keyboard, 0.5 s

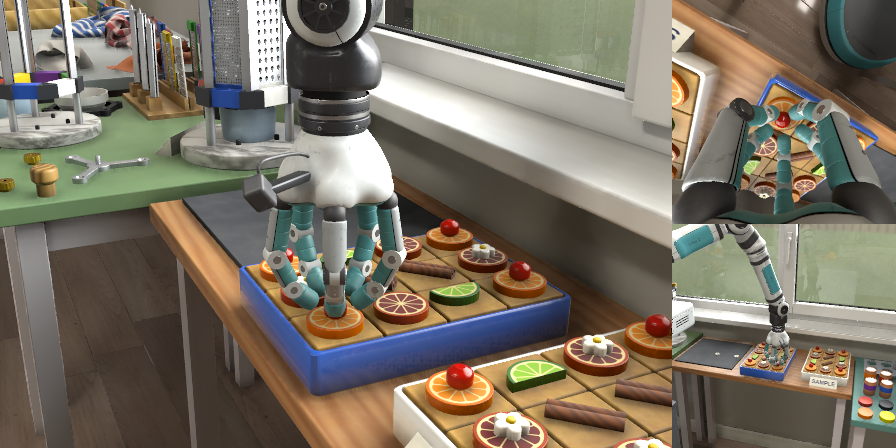R -3 319 684, 0 100 0, 0 0 100, 29, tips 0 -22 146, 22 -7 146, 13 18 146, -13 19 146, -21 -7 146. Base. Camera 400, 0 35 94, 100 1 0

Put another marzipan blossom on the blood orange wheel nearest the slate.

> a13 r19 w92 e3
